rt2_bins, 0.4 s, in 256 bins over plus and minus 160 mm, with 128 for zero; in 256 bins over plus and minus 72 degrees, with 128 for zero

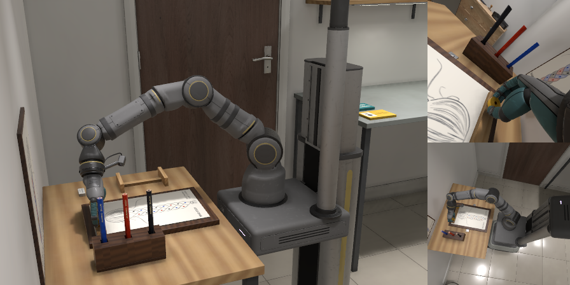R 554 70 46, 1 6 -100, 18 98 6, 18, tips 14 25 104, 18 55 105, 4 55 105. Base. Camera 639 1172 613, -32 -89 -32, -94 34 -1

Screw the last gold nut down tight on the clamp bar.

0 128 129 128 128 128 79 249 128 128 128 128 128 128 128 128 128 128 128 128
